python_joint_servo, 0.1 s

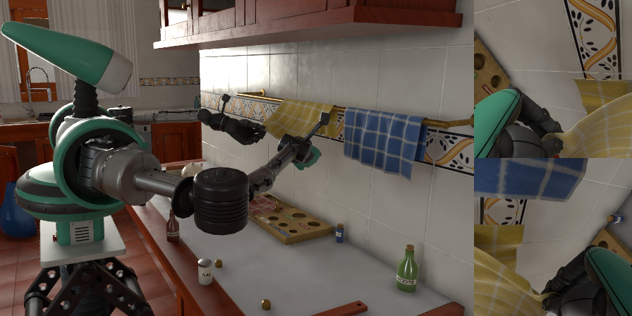R joints 82 63 -76 103 107 -22 109, 587 -113 366, 25 95 16, 75 -9 -66, 0, tips 15 46 124, 21 53 126, 5 48 126, -13 47 122, -28 49 109. L joints 92 63 -87 104 113 -19 107, 585 107 375, 25 -95 17, -75 -7 66, 0, tips 15 -47 122, 22 -54 126, 5 -50 124, -13 -47 122, -27 -49 109. Torso joints 333. Base. Camera -77 -1057 591, 42 87 -23, 90 -44 -1
right.servo_j([1.425, 1.104, -1.322, 1.803, 1.870, -0.391, 1.898])
right.gripper.move(0.000)
right.move_thumb(0.015, 0.046, 0.124)
right.move_index(0.021, 0.053, 0.126)
right.move_middle(0.005, 0.048, 0.126)
right.move_ring(-0.013, 0.047, 0.122)
right.move_little(-0.028, 0.049, 0.109)
left.servo_j([1.601, 1.108, -1.513, 1.810, 1.977, -0.334, 1.865])
left.gripper.move(0.000)
left.move_thumb(0.015, -0.047, 0.122)
left.move_index(0.022, -0.054, 0.126)
left.move_middle(0.005, -0.050, 0.124)
left.move_ring(-0.013, -0.047, 0.122)
left.move_little(-0.027, -0.049, 0.109)
torso.move(0.333)
base.move(0.000, 0.000, 0.000)

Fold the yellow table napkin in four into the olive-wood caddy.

right.servo_j([1.534, 1.131, -1.356, 1.848, 1.811, -0.547, 2.108])
right.move_thumb(0.020, 0.082, 0.102)
right.move_index(0.019, 0.030, 0.116)
right.move_middle(0.005, 0.035, 0.118)
right.move_ring(-0.013, 0.048, 0.122)
right.move_little(-0.028, 0.050, 0.109)
left.servo_j([1.752, 1.126, -1.600, 1.847, 1.947, -0.467, 2.055])
left.move_thumb(0.020, -0.079, 0.102)
left.move_index(0.019, -0.029, 0.114)
left.move_middle(0.005, -0.043, 0.120)
left.move_ring(-0.013, -0.048, 0.122)
